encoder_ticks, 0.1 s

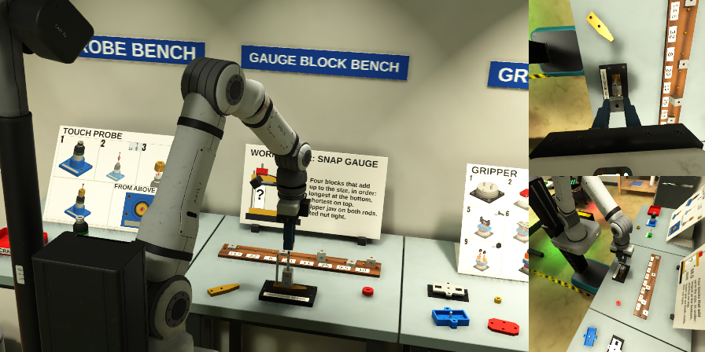R joints 18 21 110 0 49 70, 520 -151 144, 0 0 -100, 100 4 0, 23. Torso joints 502. Camera -891 -437 847, 91 23 -35, 25 -97 3
2255,2290,3296,2047,2608,2841,23,502

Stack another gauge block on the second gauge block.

2254,2294,3298,2047,2602,2841,0,502
